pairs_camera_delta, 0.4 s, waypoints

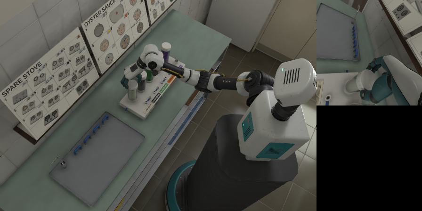R -139 -115 1566, -7 51 86, -92 30 -25, 51, tips 15 13 124, 24 80 125, 6 79 125, -9 40 59, -21 39 54. Base. Camera 1485, 8 -51 -86

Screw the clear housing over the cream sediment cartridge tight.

position x=+0 y=+0 z=+0 rotation rx=-3.5 ry=+25.9 rz=+44.0 grip=-15 thumb thumb_x=+1 thumb_y=+12 thumb_z=-1 index index_x=-1 index_y=-8 index_z=+0 middle middle_x=+0 middle_y=-8 middle_z=-1 ring ring_x=-1 ring_y=+1 ring_z=-2 little little_x=+0 little_y=+1 little_z=-2 | base forward=+0 left=+0 turn_left=+0.0
